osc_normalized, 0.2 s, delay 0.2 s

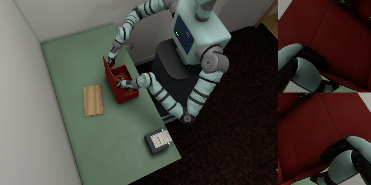R 467 -117 186, 26 2 -97, 76 61 22, 31, tips 13 17 105, 18 60 105, 3 61 105. L 454 92 187, 26 1 -97, -83 51 -22, 31, tips 13 -17 104, 18 -61 105, 3 -61 106. Base. Camera 607 571 1225, -21 -37 -91, -93 36 7

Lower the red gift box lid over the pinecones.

[-0.068, 0.005, -0.034, 0.017, -0.154, -0.076, 0.33, 0.000, 0.000, 0.000, 0.000, 0.000, 0.000, 0.000, 0.000, 0.000, -0.068, -0.016, -0.038, -0.006, -0.156, 0.074, 0.51, -0.001, 0.014, 0.000, 0.000, -0.011, 0.004, 0.000, 0.000, 0.000, 0.000, 0.000, 0.000]
